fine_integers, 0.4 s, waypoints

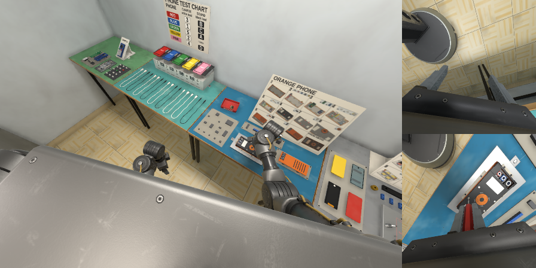R 534 -218 92, 0 0 -100, 83 55 0, 16. L 309 287 64, 0 0 -100, 80 60 0, 94. Base. Camera 114 18 841, 50 13 -86, 26 -97 0
53398,-21797,9213,14817,27682,-5,1585,30873,28738,6355,13968,28118,20,9423,0,0,0

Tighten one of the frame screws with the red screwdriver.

53085,-21767,8900,25464,18442,-7,45,30924,28730,6338,13970,28125,13,9423,-4,0,0
